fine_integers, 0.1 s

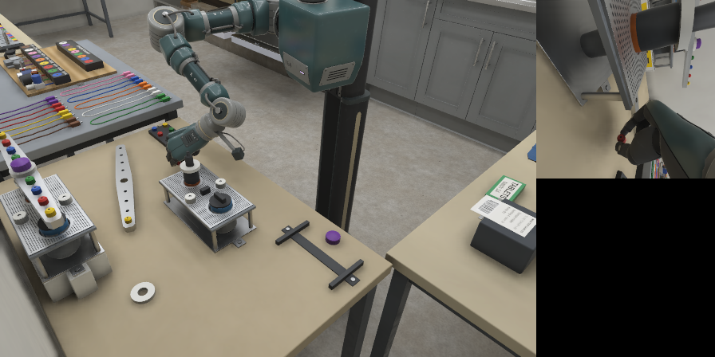R 475 11 832, 13 -63 -76, 98 22 -1, 4, tips 15 33 125, 16 59 126, 6 44 65, -10 41 58, -22 41 53. Base. Camera 666 937 1458, -36 -71 -60, -89 46 -1
47517,1082,83181,15821,19844,-5944,372,1511,3277,12504,1570,5889,12637,635,4410,6536,-982,4081,5821,-2162,4052,5303,0,0,0

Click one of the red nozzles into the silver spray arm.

46970,-287,83792,16357,21305,-4647,0,1605,3973,12354,1693,5174,12437,635,4410,6697,-982,4168,5897,-2165,4053,5410,0,-11,1
